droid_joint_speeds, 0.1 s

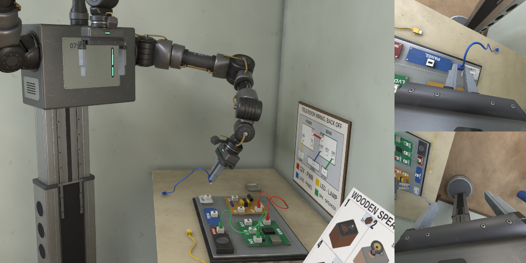R joints 151 14 -118 124 -46 42 -158, 373 -102 544, 0 0 -100, 0 -100 0, 110. L joints 79 49 -112 93 -65 22 -167, 391 332 150, -40 -32 -86, -83 51 20, 15. Torso joints 925. Base. Camera 1452 -747 640, -71 67 -21, 68 73 2

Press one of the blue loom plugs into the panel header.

[0.01, 0.01, -0.01, 0.00, 0.00, 0.01, -0.02, 0.00, 0.51, -0.40, -1.28, -0.48, 1.34, 1.21, -0.15, 1.00, -0.004, 0.000, 0.000, 0.00]
